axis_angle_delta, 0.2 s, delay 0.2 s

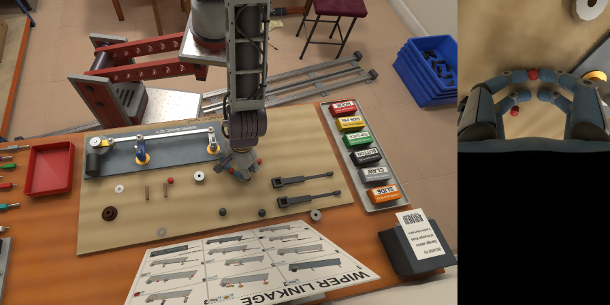R 431 -504 809, 0 0 -100, -82 58 0, 13, tips 18 -15 131, 18 15 131, -18 12 130, -18 -12 130. Base. Camera 405 -814 1508, 0 46 -89, 99 11 5

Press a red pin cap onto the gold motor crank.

gripper: 1.6; thumb: 0.0 -0.2 0.0; index: 0.0 0.1 0.0; middle: 0.0 -0.7 0.0; ring: 0.0 0.6 0.0
base: 0.0 0.0 0.0
